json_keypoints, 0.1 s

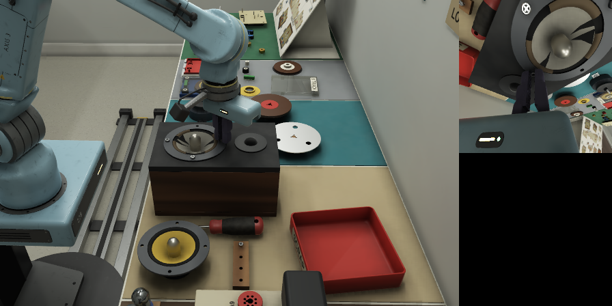R 524 -79 145, 0 -1 -100, -82 57 -1, 7. Base. Camera 570 -805 641, -3 80 -60, 100 4 -1
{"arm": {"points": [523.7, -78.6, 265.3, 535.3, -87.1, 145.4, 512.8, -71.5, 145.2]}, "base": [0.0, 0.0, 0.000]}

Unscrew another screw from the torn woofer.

{"arm": {"points": [523.4, -78.8, 265.3, 536.4, -81.3, 145.4, 511.7, -77.4, 145.2]}, "base": [0.0, 0.2, 0.000]}
